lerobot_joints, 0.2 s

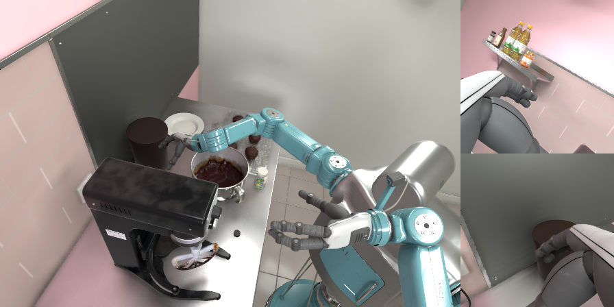R joints 92 82 -74 103 41 -84 128, 525 -584 297, 69 -6 -72, -9 -100 -1, 93, tips 15 -7 124, 21 100 125, 4 102 125. L joints 116 14 -51 111 44 -91 135, 435 -57 617, 45 -86 -23, -89 -42 -17, 96, tips 15 12 123, 21 -106 124, 4 -106 125. Torso joints 341. Camera 715 150 1076, -37 -60 -71, -89 46 8
{"right_j1.pos": 92.4, "right_j2.pos": 82.2, "right_j3.pos": -73.7, "right_j4.pos": 102.6, "right_j5.pos": 40.6, "right_j6.pos": -83.8, "right_j7.pos": 128.1, "right_grip.pos": 97, "right_thumb_x.pos": 15.3, "right_thumb_y.pos": -6.9, "right_thumb_z.pos": 124.1, "right_index_x.pos": 21.1, "right_index_y.pos": 99.8, "right_index_z.pos": 125.4, "right_middle_x.pos": 4.1, "right_middle_y.pos": 102.1, "right_middle_z.pos": 125.3, "left_j1.pos": 115.7, "left_j2.pos": 14.4, "left_j3.pos": -51.4, "left_j4.pos": 111.0, "left_j5.pos": 43.7, "left_j6.pos": -90.9, "left_j7.pos": 134.6, "left_grip.pos": 100, "left_thumb_x.pos": 15.1, "left_thumb_y.pos": 11.9, "left_thumb_z.pos": 123.1, "left_index_x.pos": 21.2, "left_index_y.pos": -105.6, "left_index_z.pos": 124.3, "left_middle_x.pos": 4.1, "left_middle_y.pos": -106.1, "left_middle_z.pos": 125.3, "t1.pos": 341.5}

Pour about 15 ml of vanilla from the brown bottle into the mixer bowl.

{"right_j1.pos": 88.5, "right_j2.pos": 82.3, "right_j3.pos": -75.5, "right_j4.pos": 102.3, "right_j5.pos": 38.1, "right_j6.pos": -79.5, "right_j7.pos": 131.6, "right_grip.pos": 90, "right_thumb_x.pos": 15.3, "right_thumb_y.pos": -4.9, "right_thumb_z.pos": 124.2, "right_index_x.pos": 21.1, "right_index_y.pos": 98.8, "right_index_z.pos": 125.4, "right_middle_x.pos": 4.1, "right_middle_y.pos": 100.1, "right_middle_z.pos": 125.3, "left_j1.pos": 115.7, "left_j2.pos": 14.3, "left_j3.pos": -51.4, "left_j4.pos": 111.0, "left_j5.pos": 43.7, "left_j6.pos": -90.9, "left_j7.pos": 134.7, "left_grip.pos": 100, "left_thumb_x.pos": 15.1, "left_thumb_y.pos": 11.9, "left_thumb_z.pos": 123.1, "left_index_x.pos": 21.2, "left_index_y.pos": -105.6, "left_index_z.pos": 124.3, "left_middle_x.pos": 4.1, "left_middle_y.pos": -106.1, "left_middle_z.pos": 125.3, "t1.pos": 341.4}
